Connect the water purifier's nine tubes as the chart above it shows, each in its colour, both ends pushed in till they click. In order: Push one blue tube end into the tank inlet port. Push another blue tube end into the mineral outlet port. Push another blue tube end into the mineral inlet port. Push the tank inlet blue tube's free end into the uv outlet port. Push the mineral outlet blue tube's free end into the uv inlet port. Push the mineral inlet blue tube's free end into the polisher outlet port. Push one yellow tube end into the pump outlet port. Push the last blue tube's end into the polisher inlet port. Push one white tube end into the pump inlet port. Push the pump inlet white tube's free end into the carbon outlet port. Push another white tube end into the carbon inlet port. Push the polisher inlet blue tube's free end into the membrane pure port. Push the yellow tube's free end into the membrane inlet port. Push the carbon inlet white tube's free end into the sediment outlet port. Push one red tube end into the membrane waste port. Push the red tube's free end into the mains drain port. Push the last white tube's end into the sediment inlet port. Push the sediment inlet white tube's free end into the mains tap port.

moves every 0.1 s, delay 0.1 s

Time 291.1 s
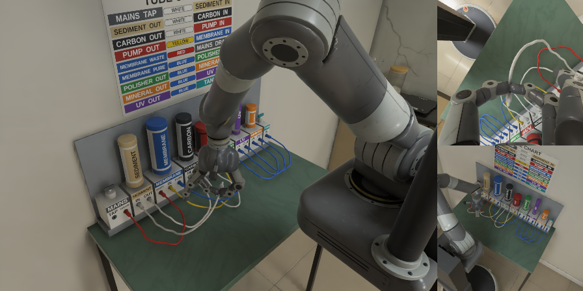C533 R497651429500600500401500510000t500488659i530595676m500509660r470594677e529518361

R441486487500471500500
R439498489500470500500
R440511493500469500500
R441520495500469501500
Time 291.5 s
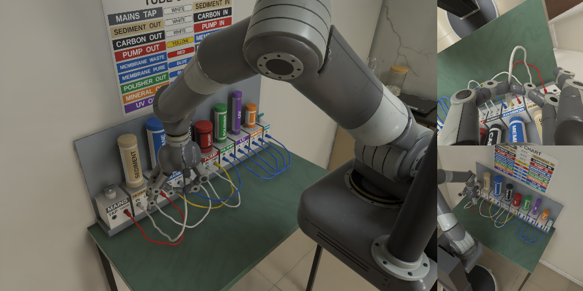C533 R474648425501600501405501470000t500488659i530595676m500509660r470594677e526522361

R444528497500472500500
R447533499502476499500
R450539502505483499500
R454544504507490499500
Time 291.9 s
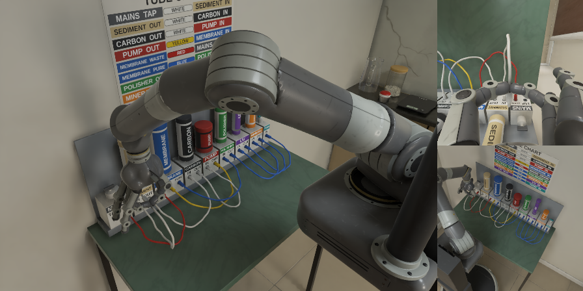C533 R447663424504600505426506433000t500488659i530595676m500509660r470594677e509543366

R458547507508494498500
R462548510508496498500
R471542510506498499500
R480532510
